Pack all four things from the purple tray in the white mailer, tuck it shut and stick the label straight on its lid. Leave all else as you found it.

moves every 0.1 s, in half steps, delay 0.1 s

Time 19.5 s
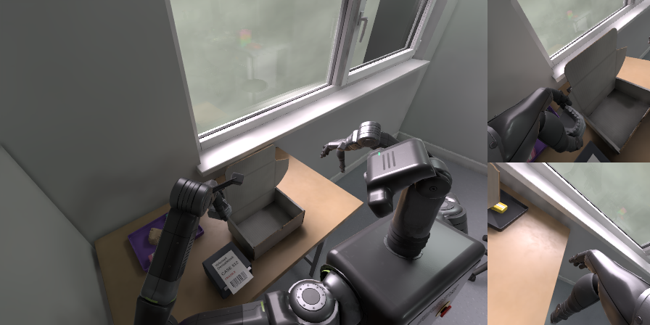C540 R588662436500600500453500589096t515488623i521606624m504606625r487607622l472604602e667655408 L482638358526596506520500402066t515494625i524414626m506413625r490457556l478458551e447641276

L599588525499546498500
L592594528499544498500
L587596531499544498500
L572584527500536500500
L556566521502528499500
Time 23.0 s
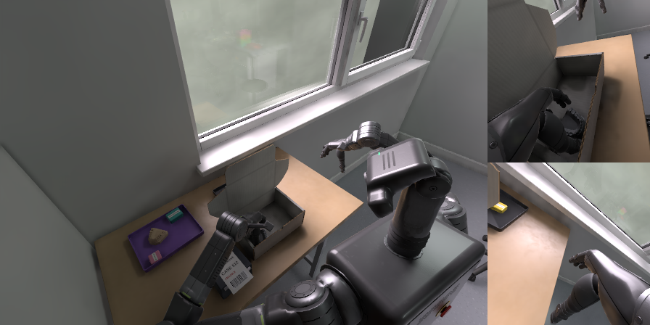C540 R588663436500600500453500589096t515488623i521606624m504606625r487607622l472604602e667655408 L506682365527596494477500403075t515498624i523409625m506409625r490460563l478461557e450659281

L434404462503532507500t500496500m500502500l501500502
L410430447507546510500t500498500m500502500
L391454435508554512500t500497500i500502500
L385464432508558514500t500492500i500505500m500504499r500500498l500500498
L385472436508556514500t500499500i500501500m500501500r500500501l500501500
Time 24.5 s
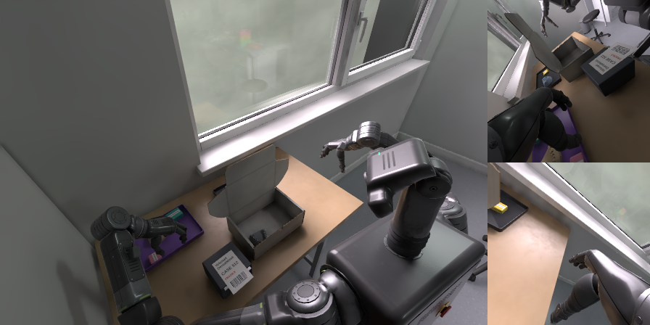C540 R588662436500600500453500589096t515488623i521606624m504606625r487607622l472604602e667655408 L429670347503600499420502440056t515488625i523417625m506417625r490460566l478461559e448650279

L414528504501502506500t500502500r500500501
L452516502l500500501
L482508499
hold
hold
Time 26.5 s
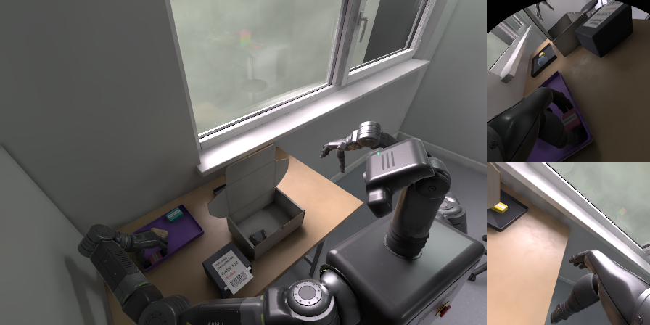C540 R588662436500600500453500589096t515488623i521606624m504606625r487607622l472604602e667655408 L411690349500600500420500440038t515480625i523427626m506427625r490460566l479461559e448653290

Lt500494498i500501499m500501499r500500499
Lt501486496i499502498m500502497r500500497l500500498
Lt502480495i499505498m500505497l501500497
Lt501483496i499508498m500508497r500500497
Li499510498m499510497r500500497l501499497
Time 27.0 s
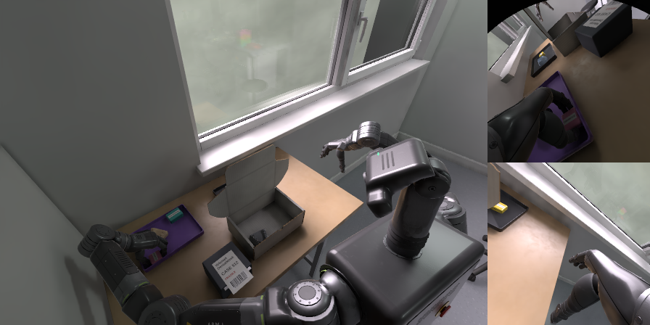C540 R588662436500600500453500589096t515488623i521606624m504606625r487607622l472604602e667655408 L411690349500600500420500440035t515478624i523427625m507427625r490460563l479461557e448653290

Lr500500497
Lr500500497l500500498
Lr500499497l500500498
hold
Lm500509498r500499497l500499498
hold
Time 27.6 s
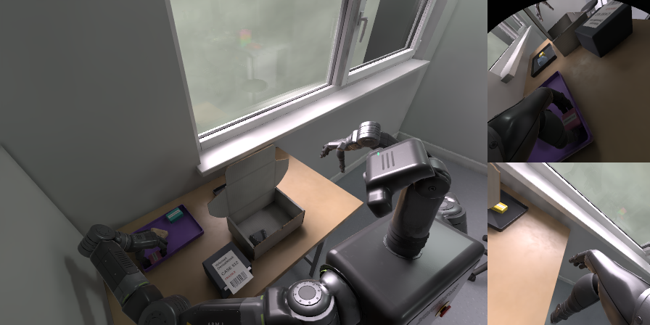C540 R588662436500600500453500589096t515488623i521606624m504606625r487607622l472604602e667655408 L411690349500600500420500440035t515478624i523428625m506428625r490459559l479460553e448653290

L504496500
Lt501483496r500499499l500499499
hold
hold
L511466499
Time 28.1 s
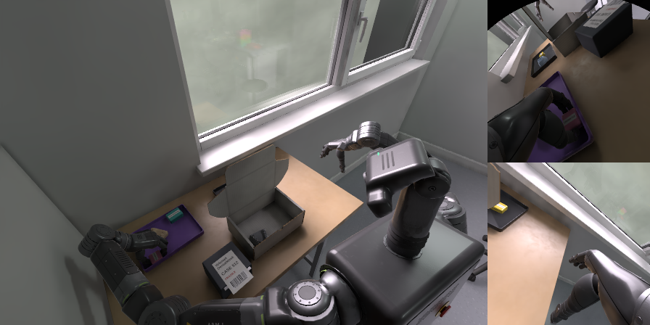C540 R588662436500600500453500589096t515488623i521606624m504606625r487607622l472604602e667655408 L412690349500600500420500440035t515478624i523428625m506428625r490458556l478459551e448653290

L526434499
L559416499
L593424497e500488434
L617434495e503486424
L625442495e504482432
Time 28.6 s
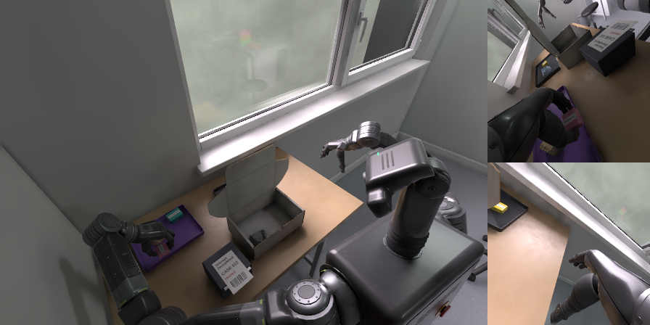C540 R588662436500600500453500589096t515488623i521606624m504606625r487607622l472604602e667655408 L427674348499600500420499440035t515478624i523428625m506428625r490458556l478459551e448650279

L627448499e506480442
L627450499501502497500
L629450498
L629452498
L632456499
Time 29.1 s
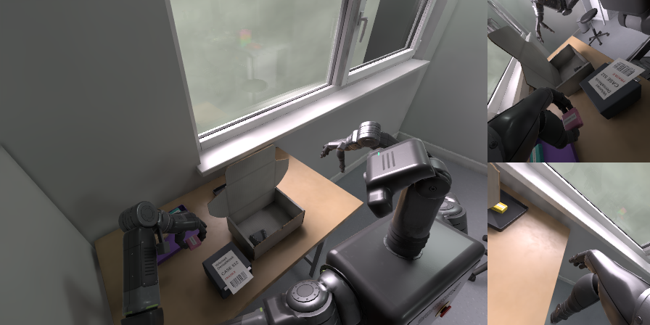C540 R588662436500600500453500589096t515488623i521606624m504606625r487607622l472604602e667655408 L456663348499600500419499441035t515478624i523428625m506428625r490458556l478459551e449645268

L630464504500498500500
L624488527502496499500
L615512551501496497500
L613524565
L614520567499498498500
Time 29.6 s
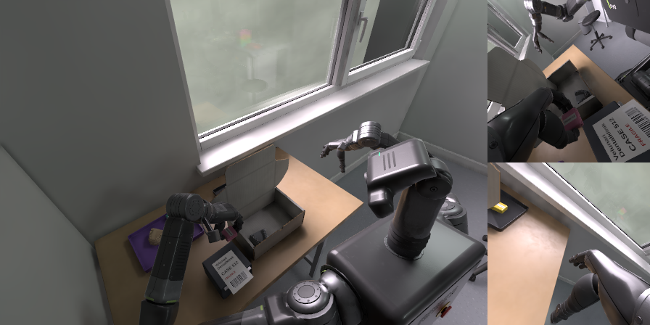C540 R588662436500600500453500589096t515488623i521606624m504606625r487607622l472604602e667655408 L482661353499600500420499439035t515478624i523428625m506428625r490458556l478459551e448647273

L620512564502498499500e502528609
L620508560502498499500
L621504557502498499500
L617504554
L603504547
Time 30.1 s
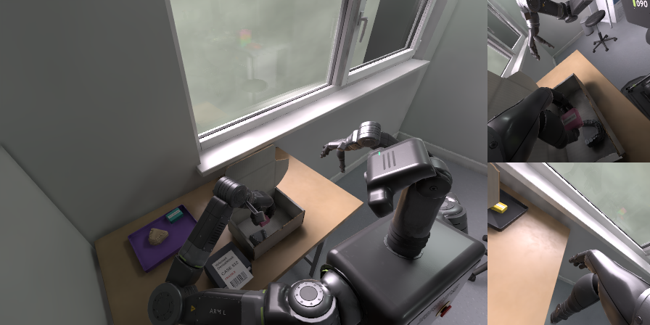C540 R588662436500600500453500589096t515488623i521606624m504606625r487607622l472604602e667655408 L510664368500600499421499438035t515478624i523428625m506428625r490458556l478459551e449655300

L580502536
L546500519
hold
hold
hold
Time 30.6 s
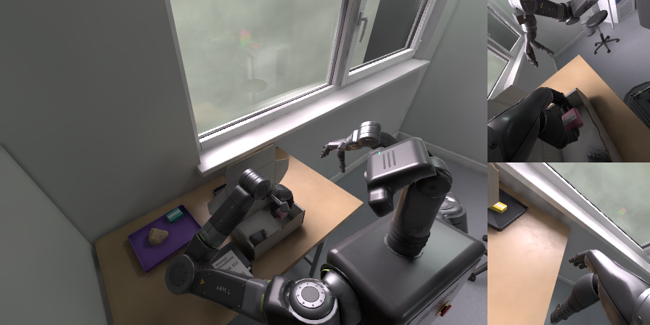C540 R588663436500600500453500589096t515488623i521606624m504606625r487607622l472604602e667655408 L524665374500600500421500438035t515478624i523428625m506428625r490458556l478459551e454656317

L499498498
hold
hold
L499500498
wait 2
L499498498
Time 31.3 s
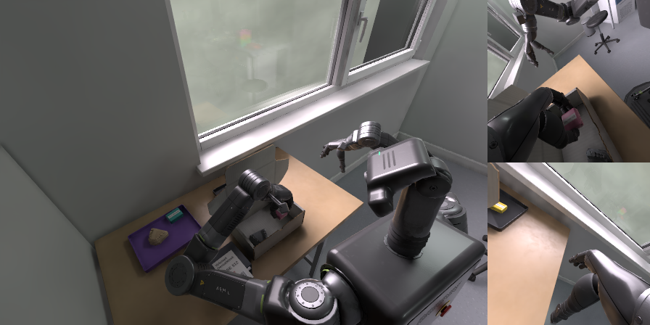C540 R588663436500600500453500589096t515488623i521606624m504606625r487607622l472604602e667655408 L524665374500600500421500438035t515478624i523428625m506428625r490458556l478459551e454656317

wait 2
L499526498
L499556498
L499580498
L499582498
L498578496
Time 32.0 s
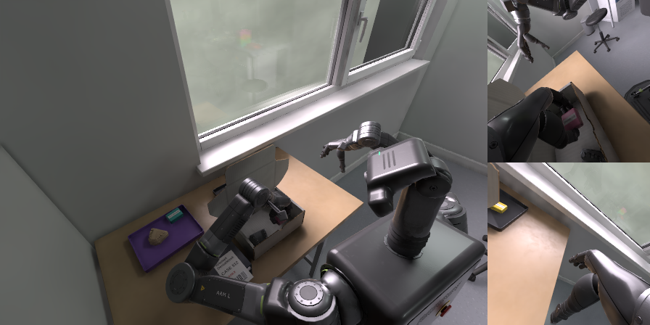C540 R588663436500600500453500589096t515488623i521606624m504606625r487607622l472604602e667655408 L524676375500600500421500438035t515478624i523428625m506428625r490458556l478459551e454661314

L501568497
L501554497
L501536497
L499518498
hold
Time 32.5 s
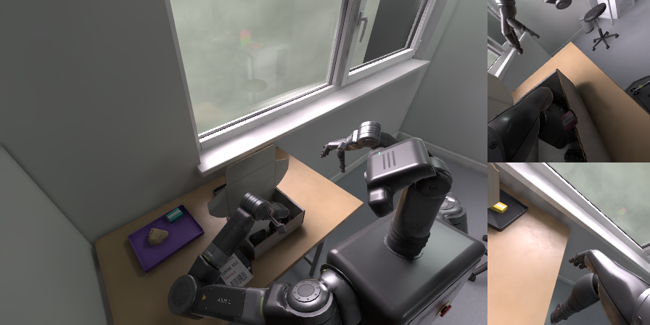C540 R588663436500600500453500589096t515488623i521606624m504606625r487607622l472604602e667655408 L524690374500600500421500438035t515478624i523428625m506428625r490458556l478459551e455668308

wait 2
Lt500492498i500504499m500505498
Lt499500500i500501500m500501500
Lt500501500i500499500m500499500
Lt500501500i500498500m500498500
Lt500501500i500497500m500497500
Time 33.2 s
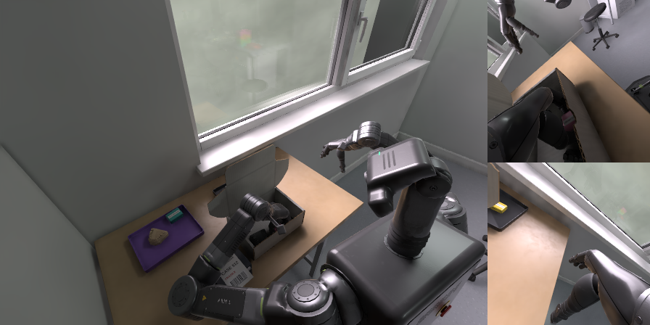C540 R588663436500600500453500589096t515488623i521606624m504606625r487607622l472604602e667655408 L524690375500600500421500438038t515481624i523428625m506428625r490458556l478459551e455669307

Lt500502500i500497500m500497500
Lt500503500i500497500m500496500
Lr500500503l500501504
Li500498500r500501504l500501503
Lr500502507l501502506
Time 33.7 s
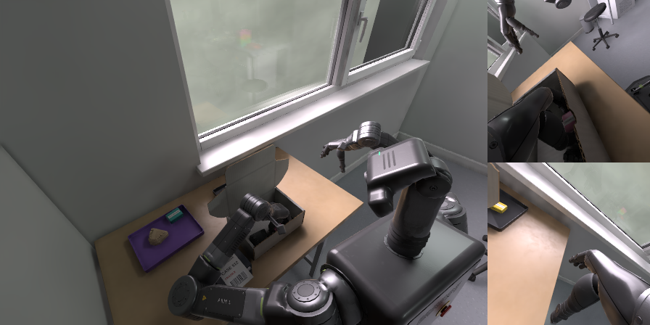C540 R588663436500600500453500589096t515488623i521606624m504606625r487607622l472604602e667655408 L524690375500600500421500438045t515483624i523424625m506423625r490458557l478459552e456669307

L499480498r500501505
L498446496r500501504l501501504
L487414491t500501500i500499500m500499500l500500502
L466398478r500500502
L435406464500502500500t500503500i500498500m500498500
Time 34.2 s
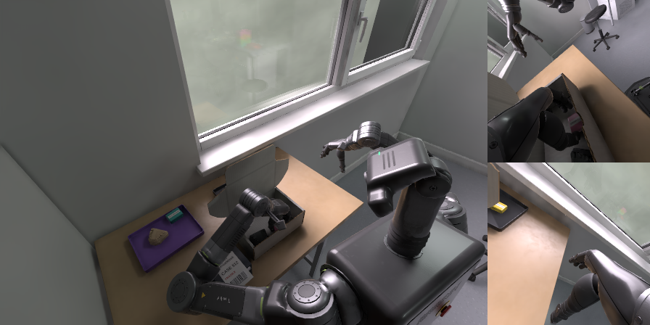C540 R588663436500600500453500589096t515488623i521606624m504606625r487607622l472604602e667655408 L523682374500600500421500438047t515484624i523422625m506422625r490460565l479461559e455665309

L409430449500504500500i500498500
L389456441t500504500i500497500m500497500
L380470434500504500500
L378478435498506501500t500503500i500497500m500497500e487462381
L377482438
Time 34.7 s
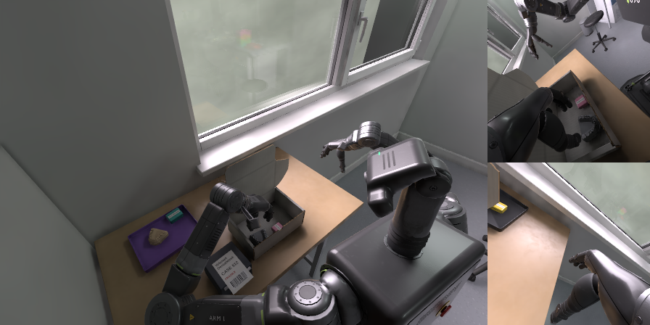C540 R588662436500600500453500589096t515488623i521606624m504606625r487607622l472604602e667655408 L502666363500600501420501440054t515488624i523419625m506419625r490460566l479461559e448655292

L379484441498504501500t500503500i500497500m500497500
L375484443
L375484452500500500500t501503500i500496500m500497500
L370482467498494501500
L373490492498484501500t500503500i500497500m500497500
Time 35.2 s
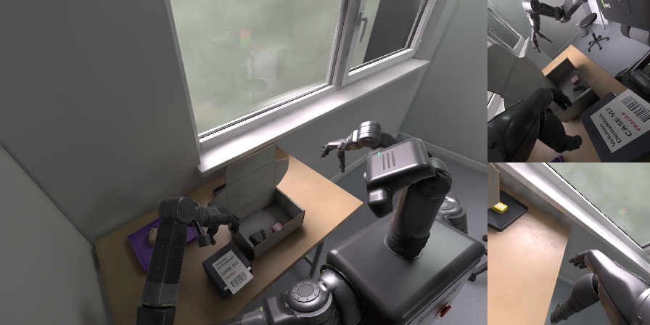C540 R588662436500600500453500589096t515488623i521606624m504606625r487607622l472604602e667655408 L472662350500600501419501442062t515491624i524415625m506415625r490460566l479461559e449646269

L373502521499472503500i500498500
L376516541499464503500t500504500i500497500m500496500
L377526554498458501500
L380534555498456501500t500504500i500497500m500497500e494514553
L382538554499456503500m500498500
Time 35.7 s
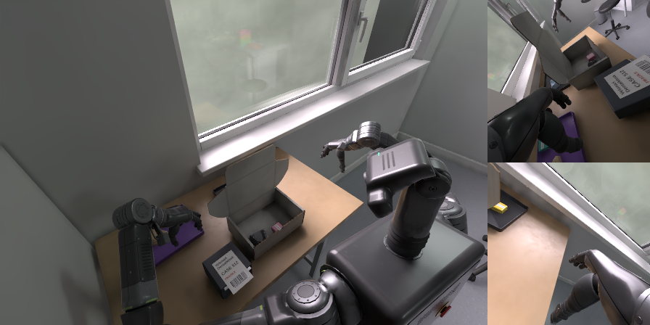C540 R588662436500600500453500589096t515488623i521606624m504606625r487607622l472604602e667655408 L442664354501600500433501426071t515496624i524410625m506410625r490460566l479461559e448648274

L383540551500456504500t500503500i500497500m500497500
L383540551502456504500
L392538547501458502500t500502500i500497500m500497500
L411532541499464503500
L441522529499476503500i500499500m500499500
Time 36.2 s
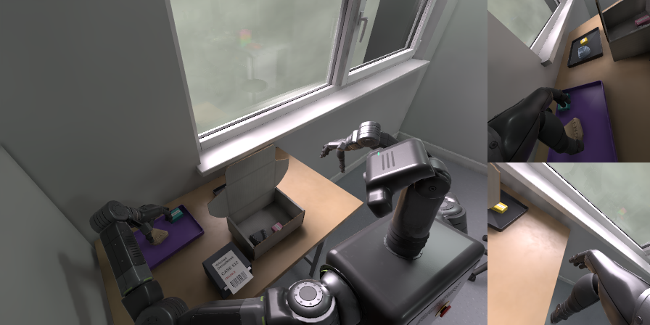C540 R588662436500600500453500589096t515488623i521606624m504606625r487607622l472604602e667655408 L414673366501600500463501407078t515500624i524407625m506407625r490460566l479461559e447650289

L472508515500488504500
hold
hold
hold
hold
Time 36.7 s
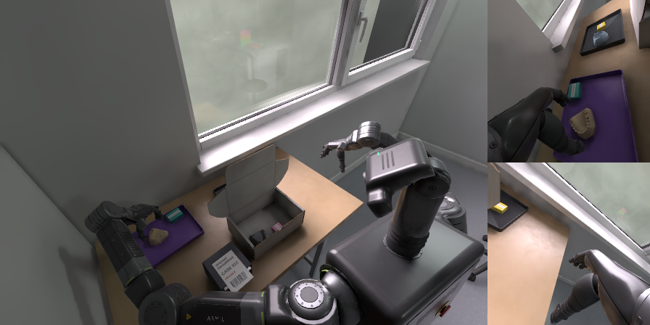C540 R588662436500600500453500589096t515488623i521606624m504606625r487607622l472604602e667655408 L406676370500600500473500404080t515501624i524406625m506406625r490460566l479461559e447649295

L503498501
L503498503
hold
hold
hold
L504518498
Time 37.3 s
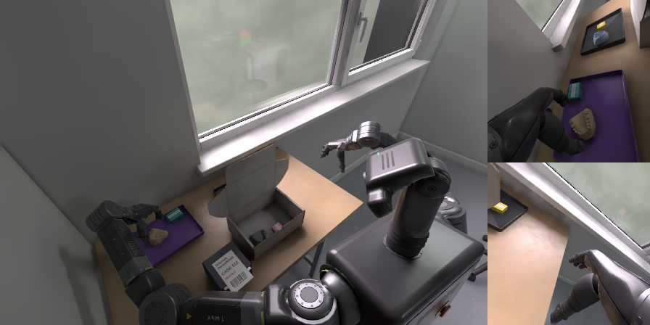C540 R588662436500600500453500589096t515488623i521606624m504606625r487607622l472604602e667655408 L406676370500600500473500404080t515501624i524406625m506406625r490460566l479461559e447649295

L505540498
L505552498
L504546498
L502540499
L502536499
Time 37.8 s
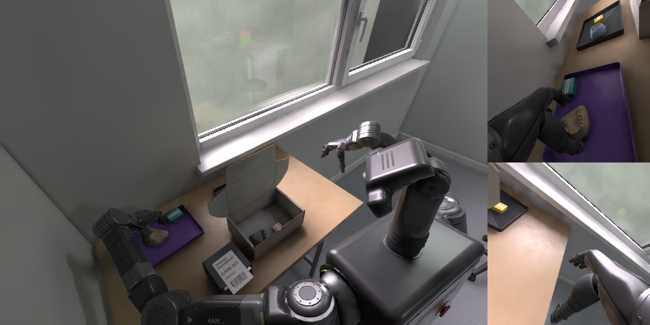C540 R588662436500600500453500589096t515488623i521606624m504606625r487607622l472604602e667655408 L406687370500600500473500404080t515501624i524406625m506406625r490460566l479461559e448654293

L502522499
hold
hold
Lt500497500i500503500m500503500
Lt500491500i500509500m500508500
Lt500488500i500513500m500512500
